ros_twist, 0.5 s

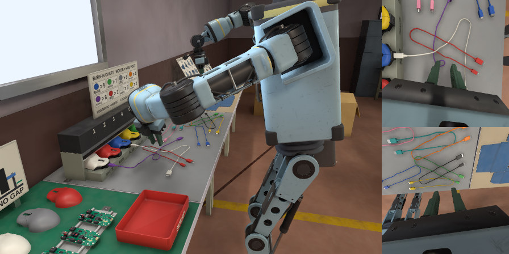R 404 -444 242, -15 -2 -99, 16 -99 0, 30. L 476 124 86, -8 -41 -91, -98 20 0, 26. Base. Camera 83 1078 526, 24 -91 -35, -97 -25 -1

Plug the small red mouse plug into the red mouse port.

right_twist: {linear: {x: 0.000, y: 0.000, z: 0.000}, angular: {x: 0.00, y: 0.00, z: 0.00}}
right_gripper: {position: 0.030}
left_twist: {linear: {x: -0.091, y: 0.018, z: -0.003}, angular: {x: 0.01, y: 0.00, z: -1.62}}
left_gripper: {position: 0.026}
cmd_vel: {linear: {x: 0.000, y: 0.000}, angular: {z: 0.000}}
